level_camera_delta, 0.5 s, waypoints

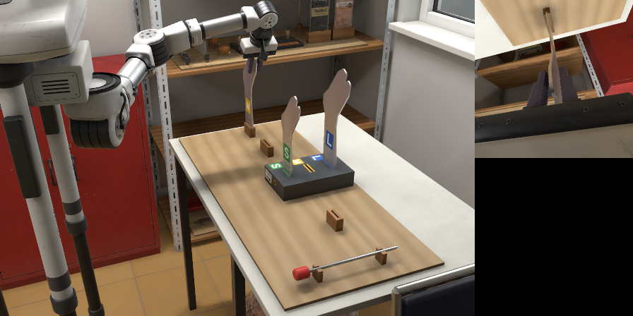R 40 553 1683, -15 89 43, -94 0 -34, 19. Base. Camera 827, -1 47 88, 100 3 0

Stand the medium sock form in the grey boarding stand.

R500487500500500500481 B500500500
